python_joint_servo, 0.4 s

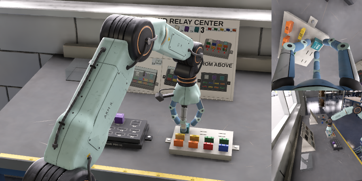R joints 12 35 77 3 58 -21, 554 -120 49, 0 1 -100, 99 12 0, 39, tips 0 -28 147, 24 14 146, -24 14 146. Torso joints 172. Base. Camera -665 -417 844, 82 31 -47, 34 -94 -3
arm.servo_j([0.212, 0.603, 1.349, 0.055, 1.004, -0.362])
arm.gripper.move(0.039)
arm.move_thumb(0.000, -0.028, 0.147)
arm.move_index(0.024, 0.014, 0.146)
arm.move_middle(-0.024, 0.014, 0.146)
torso.move(0.172)
base.move(0.000, 0.000, 0.000)

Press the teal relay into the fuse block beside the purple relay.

arm.servo_j([0.210, 0.610, 1.356, 0.052, 0.987, -0.359])
arm.gripper.move(0.033)
arm.move_thumb(0.000, -0.022, 0.147)
arm.move_index(0.020, 0.012, 0.147)
arm.move_middle(-0.020, 0.012, 0.146)
